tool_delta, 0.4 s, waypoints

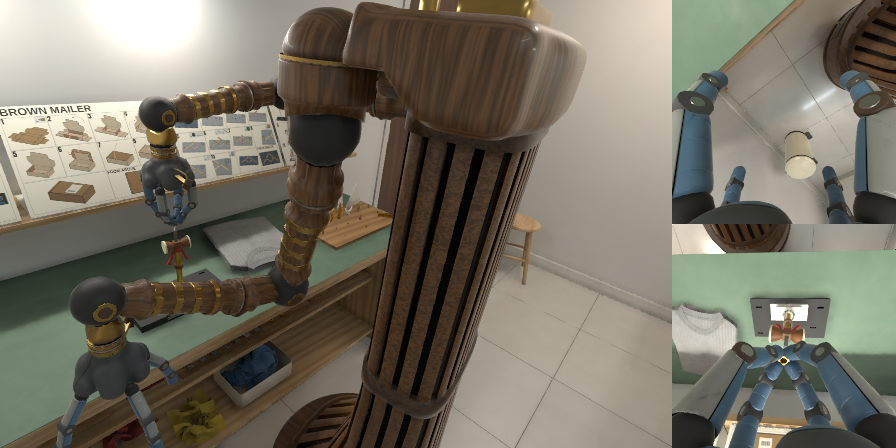R -396 488 934, 0 100 9, -100 1 -2, 10, tips 0 -15 179, 14 0 178, 0 15 179, -15 0 178. L -361 724 516, 0 100 0, 56 0 83, 195, tips 0 110 179, 110 0 179, 0 -110 179, -110 0 179. Base. Camera 791, 4 45 89, 100 -10 0

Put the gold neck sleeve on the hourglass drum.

R502501526500500500490t499512493i485498491m500481489r517501490 L500500500500500500500 B500500500
